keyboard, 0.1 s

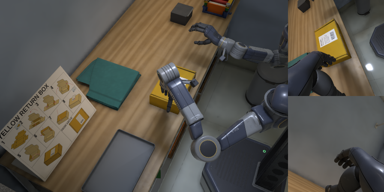R 251 992 1153, -76 47 45, -40 -88 24, 62, tips 15 8 125, 21 86 125, 4 85 125, -12 83 122, -28 90 109. L 105 1020 749, -7 95 -30, -21 -31 -93, 96, tips 15 10 124, 21 -105 125, 4 -104 125, -12 -105 122, -27 -97 106. Base. Camera 2008, -1 79 61, 100 1 0

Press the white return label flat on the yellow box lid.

R> d4 r6 w7 z34 thumb -1 -4 -1 middle 0 4 -1 ring 0 7 0 little -1 1 -2 L> a4 r5 s13
